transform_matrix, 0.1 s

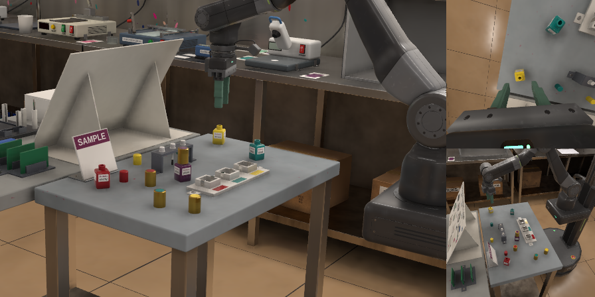R 667 -95 918, -1 0 -100, -28 96 0, 46. Base. Camera -338 1556 1330, 50 -82 -27, -85 -52 4
matrix: -0.961 -0.277 -0.008 0.667 -0.277 0.961 0.000 -0.095 0.007 0.002 -1.000 0.918; gripper: 0.046
base: 0.000 0.000 0.000

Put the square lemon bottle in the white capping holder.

matrix: -0.948 -0.318 0.000 0.672 -0.318 0.948 0.002 -0.096 0.000 0.002 -1.000 0.885
